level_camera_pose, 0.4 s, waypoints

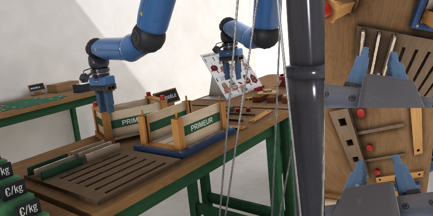R 289 215 1623, 0 100 0, 74 0 -67, 46. L -237 236 1321, 0 100 0, 74 0 -68, 34. Base. Camera 383, -2 19 98, 99 13 0
R572554656500600500574500433046 L441559580500600500574500432034 B500500500

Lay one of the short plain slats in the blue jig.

R572555656 L421561575500600500573500432034
